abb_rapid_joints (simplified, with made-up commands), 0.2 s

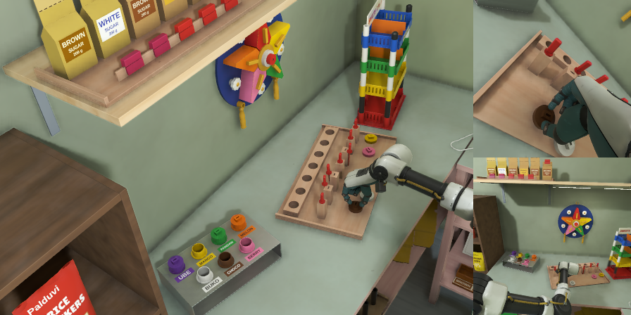R joints 11 56 78 66 -57 -18, 465 -576 35, 0 0 -100, 100 9 0, 11, tips 14 28 124, 16 65 125, 7 43 74, -10 41 66, -22 39 60. Torso joints 355. Base. Camera 99 566 1250, 44 -63 -65, -86 -49 -10
MoveAbsJ [11.2,56.2,77.6,65.6,-56.7,-18.3], v10, fine, tool0;
g_MoveTo 11.3;
Set_thumb [14.4,28.2,123.9];
Set_index [15.6,65.5,125.0];
Set_middle [6.6,43.4,73.8];
Set_ring [-9.8,40.6,65.5];
Set_little [-21.6,38.8,59.7];
Set_torso [354.7];
Set_base [0.0,0.0,0.0];

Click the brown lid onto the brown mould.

g_MoveTo 6.3;
Set_thumb [15.4,32.2,123.9];
Set_index [15.6,62.5,125.0];
Set_middle [5.7,43.1,73.5];
Set_ring [-9.8,40.8,65.1];
Set_little [-21.5,38.6,58.9];
Set_base [0.1,-0.2,0.0];
